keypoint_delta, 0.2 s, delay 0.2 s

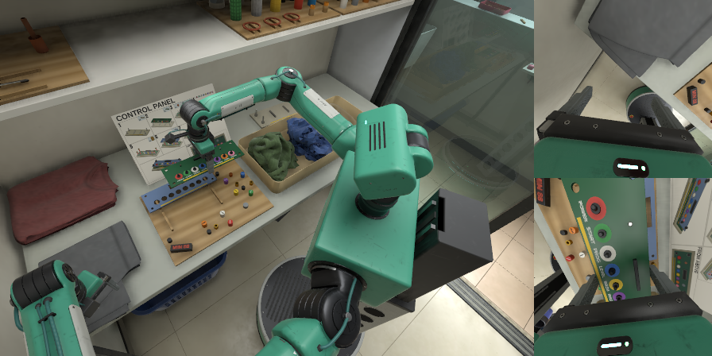R -185 715 631, 0 100 0, -58 0 81, 93. L -379 731 140, -1 100 0, 41 0 91, 110. Base. Camera 1752, 5 78 62, 100 -6 0

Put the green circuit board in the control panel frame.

R550500595494500507507500492 L500500500
